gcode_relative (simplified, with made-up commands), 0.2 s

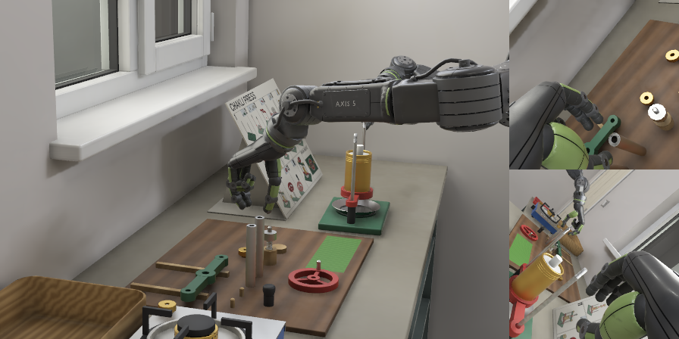R 549 -78 207, 11 58 -81, -15 81 56, 30, tips 15 25 124, 21 69 126, 4 69 125, -12 70 122, -28 72 109. L 444 507 154, 0 0 -100, -100 0 0, 34, tips 15 -22 124, 23 -71 125, 6 -71 125, -10 -40 66, -21 -39 59. Base. Camera -394 1657 588, 57 -78 -25, -80 -60 2

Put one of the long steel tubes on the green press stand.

T1 G91 G1 X0.0 Y0.0 Z0.0 A0.0 B0.0 C0.0 S30.2
T2 G91 G1 X-0.6 Y0.9 Z-0.4 A0.0 B0.0 C0.0 S34.3
